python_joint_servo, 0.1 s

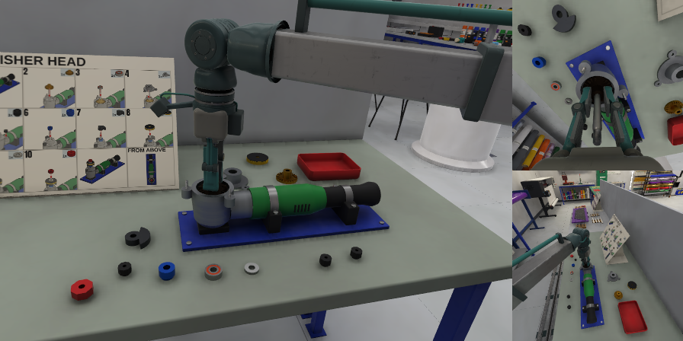R joints 38 91 223 223 0 -91 -16, 762 -562 109, 0 0 -100, -38 -93 0, 20. Torso joints 687. Base. Camera 846 -5 403, -25 -86 -44, -97 25 7
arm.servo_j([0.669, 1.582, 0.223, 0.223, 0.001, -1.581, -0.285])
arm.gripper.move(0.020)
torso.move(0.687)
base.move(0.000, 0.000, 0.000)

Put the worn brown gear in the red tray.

arm.servo_j([0.669, 1.588, 0.223, 0.223, 0.001, -1.587, -0.285])
arm.gripper.move(0.016)
